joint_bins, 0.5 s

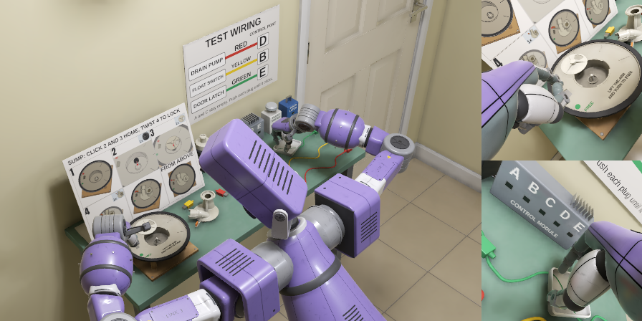R joints 117 86 -74 110 66 -62 30, 533 -428 51, 9 -12 -99, 99 -6 9, 16, tips 15 25 125, 15 68 125, 7 44 74, -10 40 66. L joints 28 101 23 124 109 -62 16, 428 261 113, -14 -13 -98, -90 42 7, 0, tips 32 -78 94, 29 -110 121, 5 -40 64, -10 -37 58. Torso joints 293. Base. Camera -588 797 1337, 57 -52 -63, -68 -73 -1

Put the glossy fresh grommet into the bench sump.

151 107 108 92 122 99 179 43 128 128 128 128 128 128 128 128 128 128 128 128 129 128 127 128 128 128 128 0 128 128 128 128 128 128 128 128 128 128 128 128 128 128 128 128
